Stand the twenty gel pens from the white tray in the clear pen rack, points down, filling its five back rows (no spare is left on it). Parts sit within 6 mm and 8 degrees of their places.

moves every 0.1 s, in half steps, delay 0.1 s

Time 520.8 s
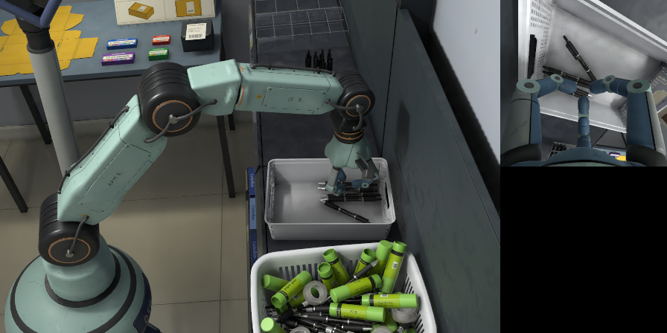C544 R534735466499600500402499521019t500481632i515509631m485509631e453651447

R516576482t500500501i502501502m498501502
R509564489500504498500
R505548494
R500532498
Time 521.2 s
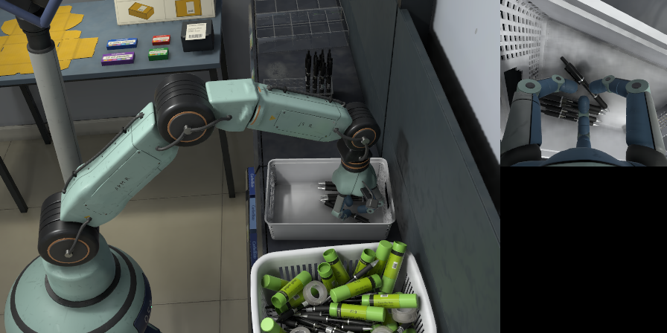C544 R537750463500600500403500524021t500481632i516509632m484509633e458656447

R500518500
R500510500
hold
hold
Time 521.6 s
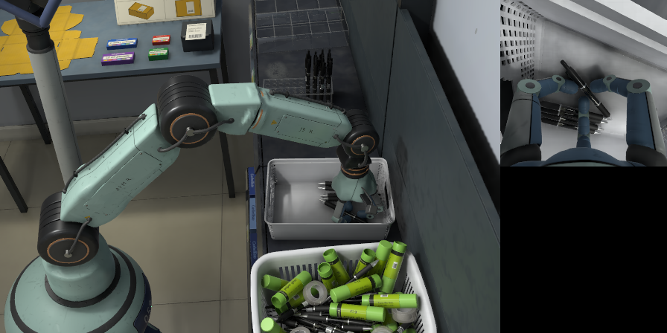C544 R537752463501600500403501524021t500482631i517510633m484510633e458656447

Rt500498503
hold
Rt500500503i497498500m503498500
Rt500502502i496497500m504497500
Rt500502502i495497500m505497500
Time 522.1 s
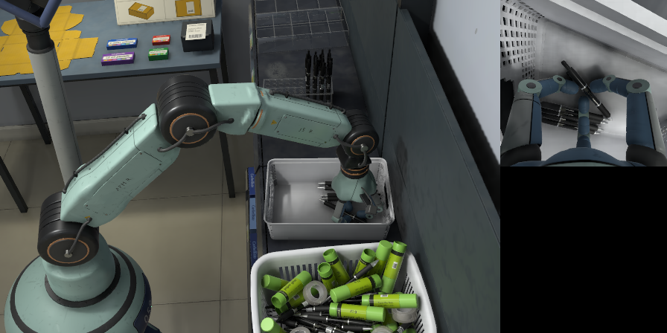C544 R537752463501600500403501524017t500484631i515509633m486508633e458656447

Rt500502502i500500499m505497500
R500506500500500502500t500502502m505497500
Ri500500499m505497499
Rt500497502m505497500
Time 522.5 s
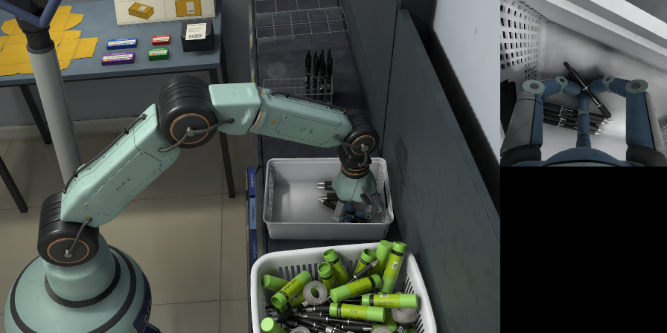C544 R537752463500600500403500524012t500487631i516510633m491505633e458657447

Rt500498501m502499499
Rt500500501i495497497m504498496
Rt500503499i492495495m507497494
Rt500504499i491494494m508496494
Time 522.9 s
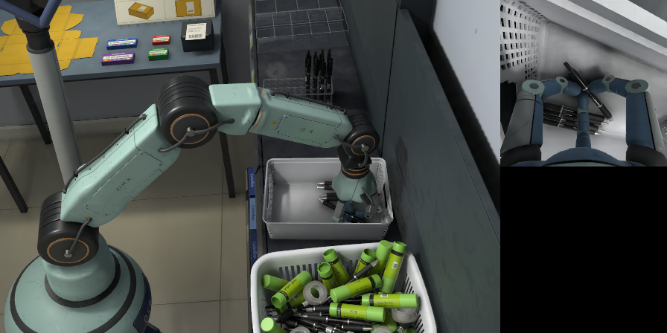C544 R537752463500600500403500524009t500487630i515509632m492503632e458657447

hold
Rt500503499
hold
hold
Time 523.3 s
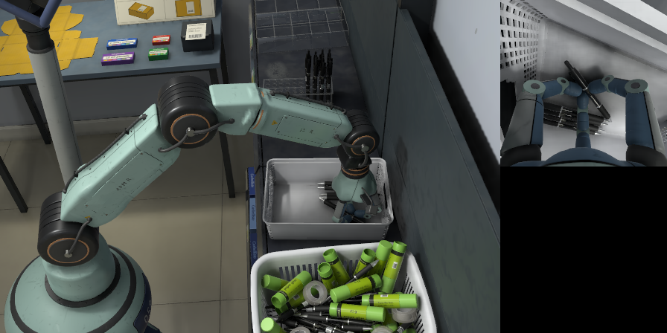C544 R537752463500600500403500524008t500488629i515508632m493502632e458657447

R500498500
R500492500
R500476500
R500456500m507499495
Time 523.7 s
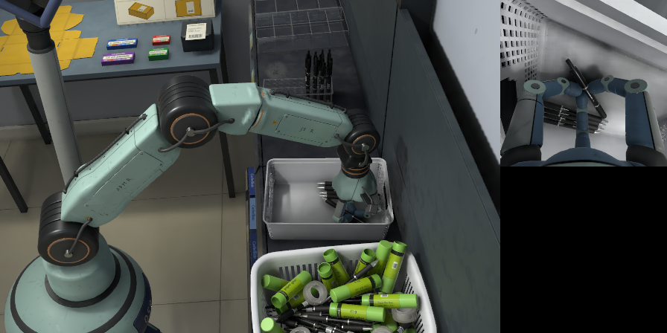C544 R537750463500600500403500524007t500488630i515508631m493501631e458656447

R500436502
R500420502
R500414500
R500420500
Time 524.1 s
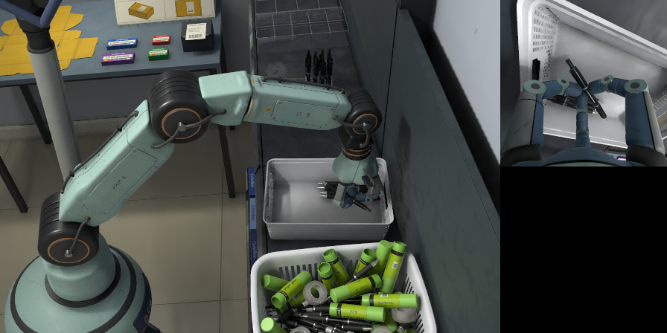C544 R537733463500600500403500524007t500488630i515508631m493501631e454652446

R500440500
R500460500
R500482500
R500494500
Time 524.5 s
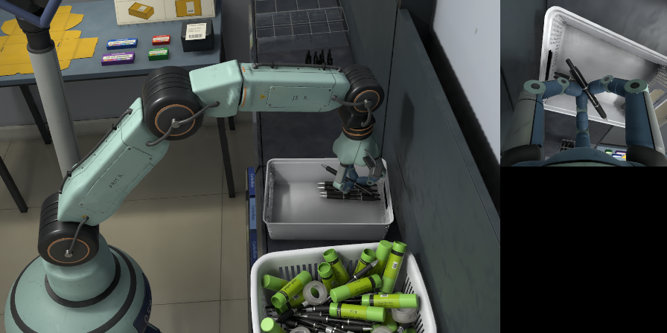C544 R537724463500600500403500524007t500488630i515508631m493501631e453650446

hold
hold
R497496514490498497500
R491490531481496492500
R484482559467490484500
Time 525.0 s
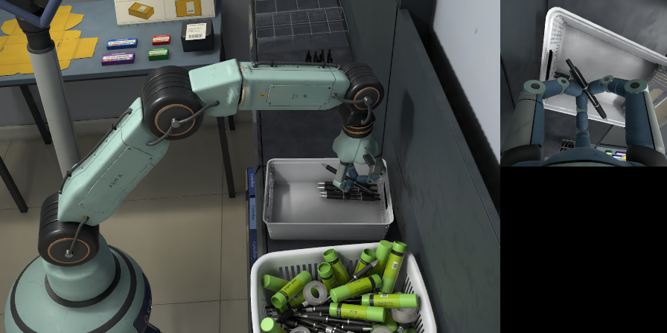C544 R537723465502600495403503523007t500488630i515508631m493501631e451650449

R478476578454486475500
R472468598446480462500
R468464611445474452500
R468466615450470444500
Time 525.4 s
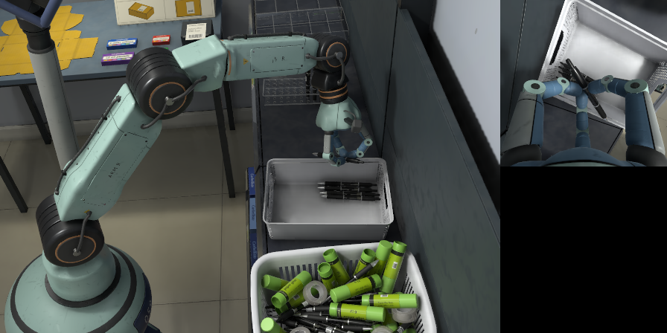C544 R532717482525589463405529506007t500488630i515507631m493501631e441646463

R470470613456466441500
R470476611464458440500
R470482611470452441500
R470488609478448441500
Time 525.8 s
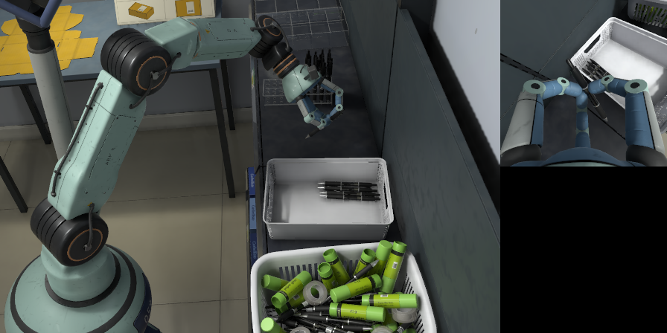C544 R527710506570554453429563468007t500488630i515507631m493501631e431644475

R472492612486442444500
R470498615493436449500
R470506615501432456500
R469512617508428465500
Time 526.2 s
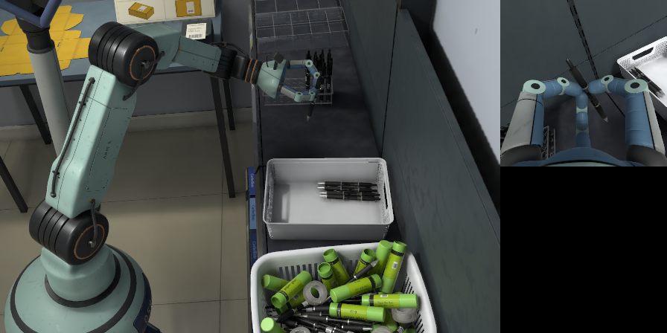C544 R521708532598516488480578441007t500488630i515507631m493501631e427645480

R471518618513426473500
R470524607514430481500
R474526590513440489500
R481522562509456495500
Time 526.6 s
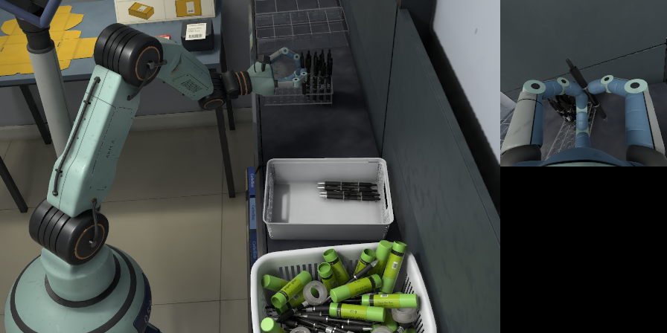C544 R515711558592497539524583449007t500488630i514507631m493501631e430649483

R490514537506470499500
R498506516
hold
R502498500500498500500
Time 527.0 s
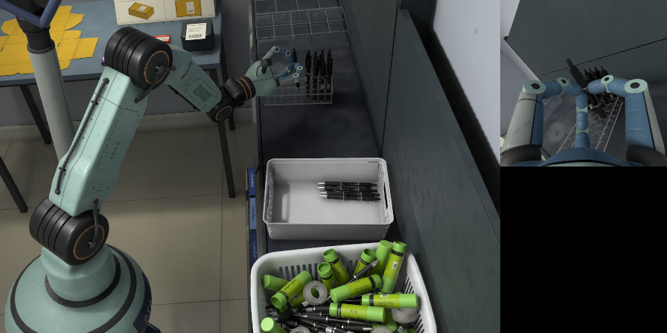C544 R512714566584494554533584458007t500488630i514507631m493501631e432651484

R502500498
R502500498
hold
hold
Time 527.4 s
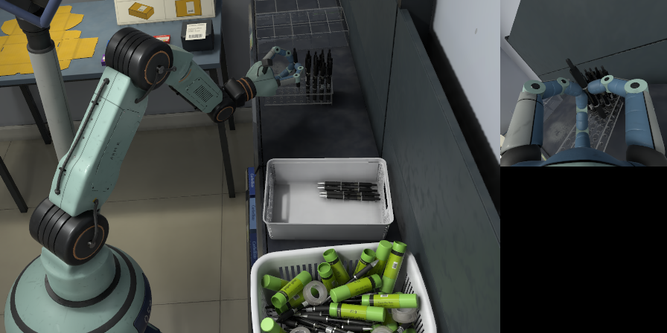C544 R512714566583494555534584458007t500488630i514507631m493501631e432651484

hold
R502498500
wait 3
R506502505
R511506509
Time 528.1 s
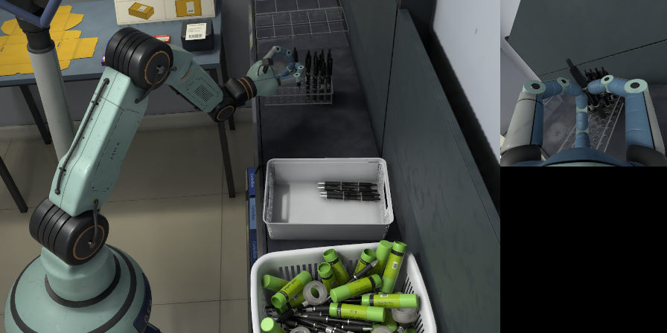C544 R513713566583494555534584458007t500488630i514507631m493501631e433651484

R521512514500502498500
R526518517
R523522514
R513524507
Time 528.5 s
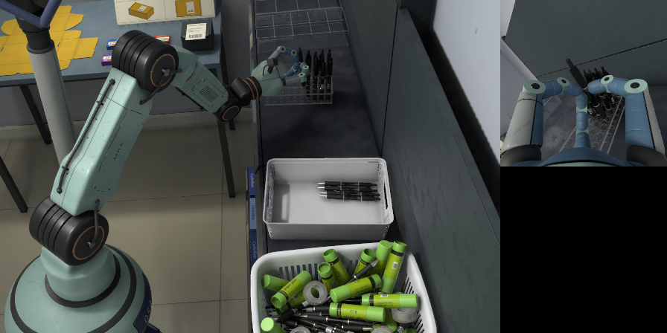C544 R517717569584493554534584458007t500488630i515507631m493501631e436656487

R508526505
R504528502
R504526502498500504500
R504522502497500506500
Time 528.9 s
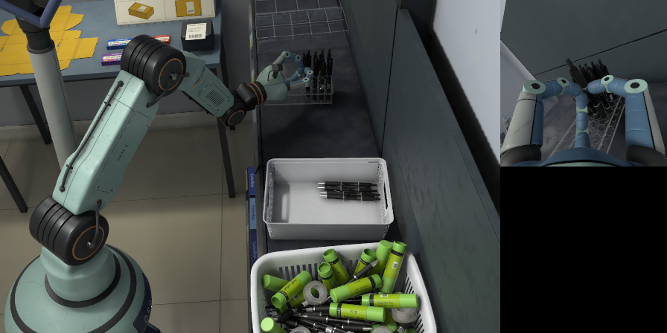C544 R519722570584494554534584458007t500488630i514507631m493501631e438659489

R504518502495500508500
R504514502495500508500
R504510502495500506500
R502508500498500504500
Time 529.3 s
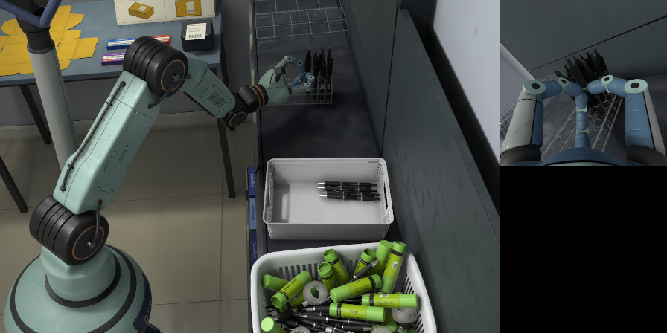C544 R520726571584500554529585455007t500488630i514507631m493501631e438660490

R500506500
R500502500
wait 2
R500498500t500501499i493497496m505500496
R500496500t500498501i496499498m499504499
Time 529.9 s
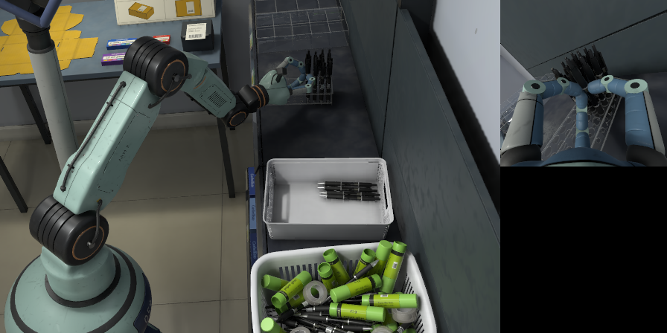C544 R520727571584501554528585455007t500488630i515507631m493501631e438660490

R500494500t500494502i501501500m492508501
Rt500493503i502502501m490509502
R500496500t500493502i503502501m491509502
R500496500t500497501i502501501m494505501
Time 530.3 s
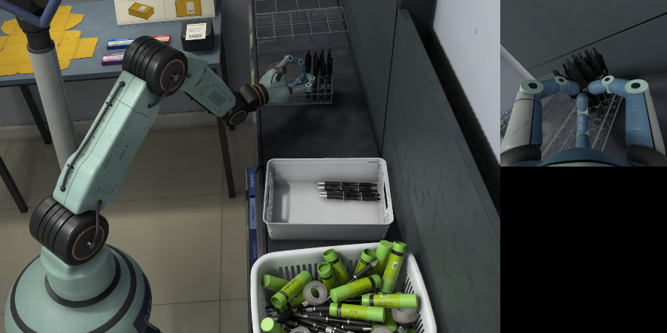C544 R520726571584501554528585455017t500483632i515509632m486507632e438659489

R500496500
Rm497502501
R500498500
R498498500
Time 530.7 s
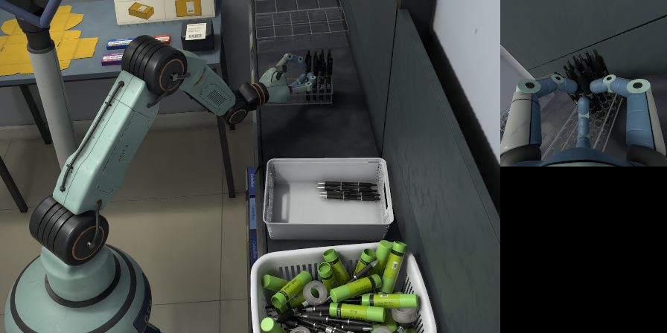C544 R520725571584501554528585455023t500481633i517510632m482511633e438659489

R496500498m501500500
R492500495m502499500
R483496486
R476494475502504502500
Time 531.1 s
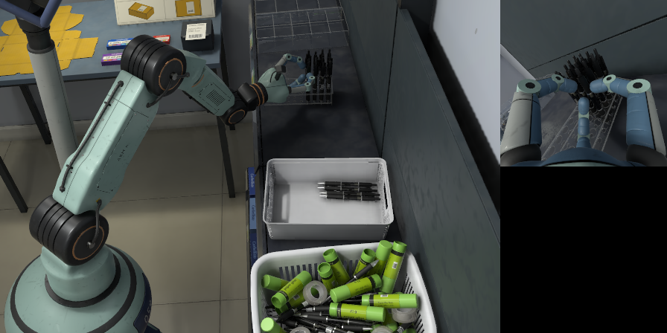C544 R519725570584501555528585455023t500481633i517510632m482511633e437657488

R478490459506516505500
R486488444509530509500
R501486430515546514500
R515486417520558518500
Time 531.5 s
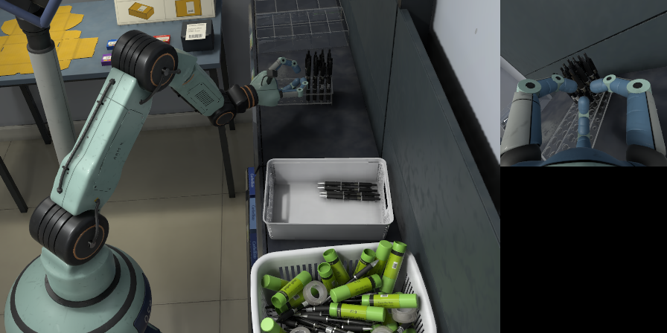C544 R515723560591503541517588456023t500481633i517510633m483510633e432653487

R522490410524566523500
R526492408528572525500
R526494410531572527500
R525496414535572528500
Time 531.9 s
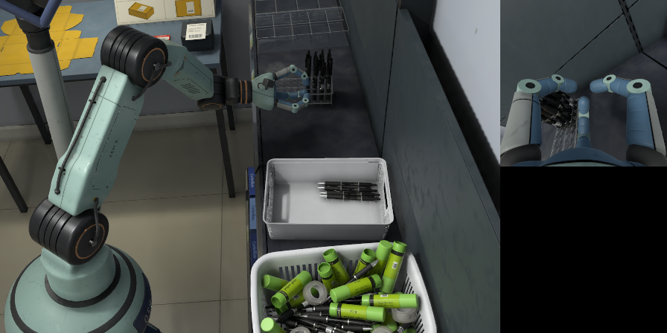C544 R520721539599516496484595474023t500481633i517510633m483510633e429651486

R525494416539572528500
R525494418543570531500
R525494418545568531500
R525494420547564531500
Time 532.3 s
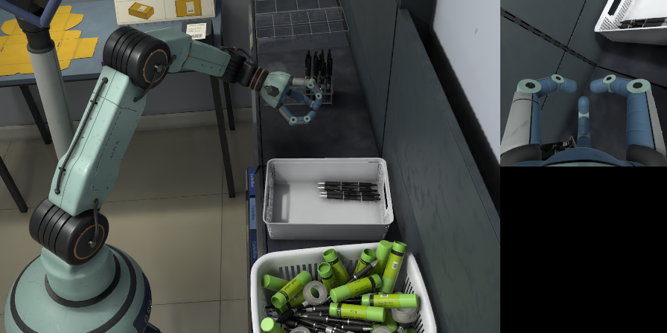C544 R524721520580544458460590518023t500481633i517510633m483510633e433651483

R526494422549562531500
R527494420551562532500
R525496420553560532500
R525496418555556530500
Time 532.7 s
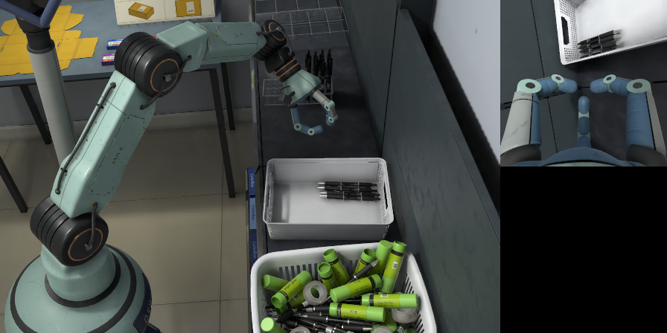C544 R528721502543576452462564567023t500481633i517510633m483510633e441651473

R523494418557554528500
R523494420557552528500
R522494428552544526500
R518494440544536519500
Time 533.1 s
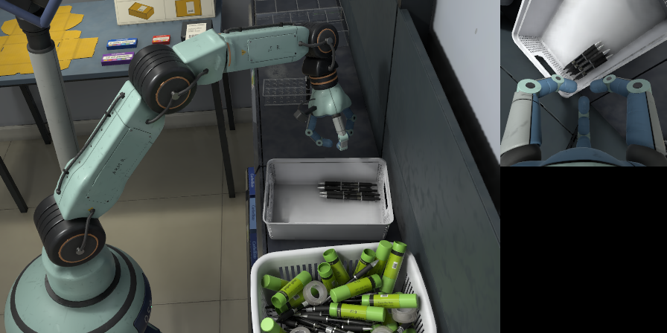C544 R532720486510597479486523596023t500481633i517510633m483510633e449651459

R514494459533526512500
R507496475521516508500
R503498488
R502500496502502502500
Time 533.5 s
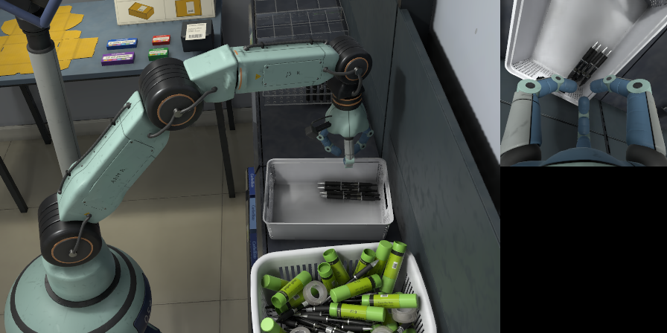C544 R534719478500600500502500600023t500481633i517510633m483510633e452651452

hold
R500500500500500500500
R498500500t500494500i505503500m495502500
R492504501t500486502i516509506m485508505
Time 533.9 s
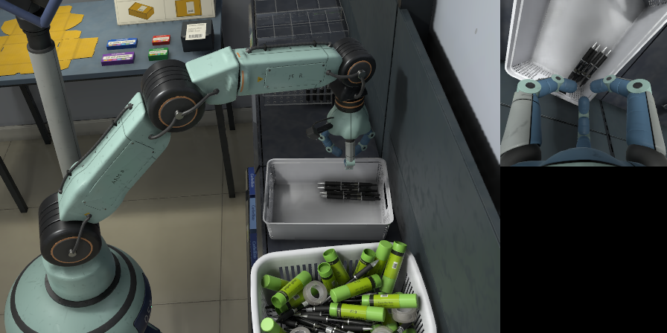C544 R534719478500600500502500600023t500481633i517510633m483510633e452651452

R486510501500502502500t500482510i522512514m478512514
R474518499498502504500t500481513i518510513
R464526498498502504500
R458530500498504504500m497502502
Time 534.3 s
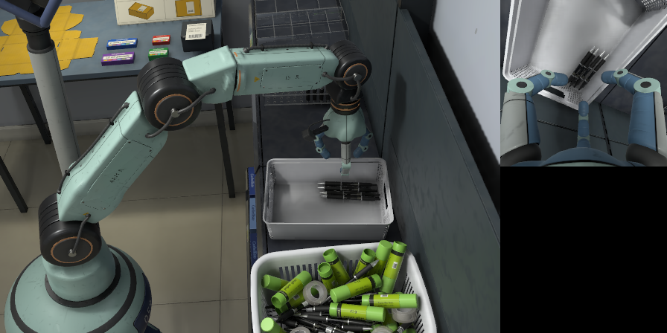C544 R530722478498600499503501600069t500460644i538521646m462522646e449648452

R456530499497504506500
R454532497497504506500
R454532497499504506500t500498500
R454530499500504504500
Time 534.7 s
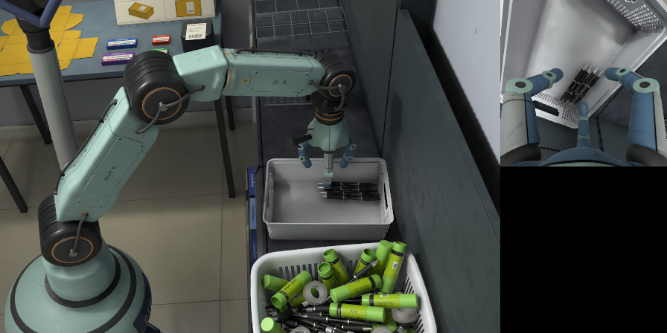C544 R520729478495600497506503600073t500456646i539522647m461523647e444644451

R454530499498504504500t500499500
R456532499498504504500
R460532498498502504500
R468532499498502504500
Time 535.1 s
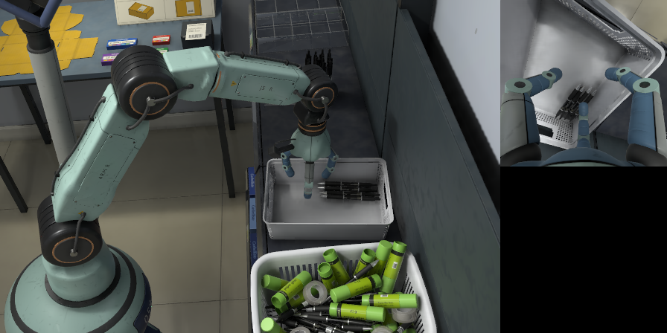C544 R510736478492600496509504599074t500455647i539522647m461523647e440641451

R478532500
R488532499
R496526500
R500520500
